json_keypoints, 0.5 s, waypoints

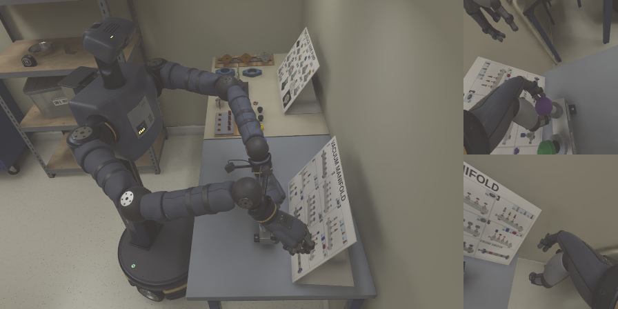R 756 -310 263, 0 0 -100, 100 3 0, 58, tips 15 11 124, 24 83 125, 6 84 125, -10 40 66, -21 39 60. L 646 -149 146, 0 0 -100, -66 75 0, 36, tips 15 -20 124, 24 -71 125, 6 -72 125, -10 -43 56, -22 -42 51. Base. Camera 833 -791 1062, -30 65 -69, 93 35 -7
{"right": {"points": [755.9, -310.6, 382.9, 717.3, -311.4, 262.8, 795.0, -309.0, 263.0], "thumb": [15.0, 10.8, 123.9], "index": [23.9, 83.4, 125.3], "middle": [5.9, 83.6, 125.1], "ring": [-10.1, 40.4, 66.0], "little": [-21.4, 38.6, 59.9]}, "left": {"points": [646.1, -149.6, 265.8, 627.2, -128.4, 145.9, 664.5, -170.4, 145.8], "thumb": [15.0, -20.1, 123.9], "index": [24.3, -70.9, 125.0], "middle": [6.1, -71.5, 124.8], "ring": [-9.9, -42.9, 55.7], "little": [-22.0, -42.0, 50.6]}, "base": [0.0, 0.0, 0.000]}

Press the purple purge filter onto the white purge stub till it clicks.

{"right": {"points": [755.6, -310.2, 383.4, 716.9, -311.0, 263.3, 794.8, -308.6, 263.5], "thumb": [15.1, 10.5, 123.9], "index": [23.9, 83.6, 125.3], "middle": [5.9, 83.8, 125.1], "ring": [-10.2, 40.0, 65.5], "little": [-21.2, 38.6, 60.0]}, "left": {"points": [646.0, -149.7, 254.5, 632.2, -134.1, 134.5, 659.8, -165.1, 134.5], "thumb": [17.7, -46.4, 116.6], "index": [22.1, -57.7, 121.8], "middle": [5.9, -59.1, 120.8], "ring": [-10.3, -42.5, 55.8], "little": [-21.4, -41.3, 51.0]}, "base": [0.1, 0.0, 0.000]}
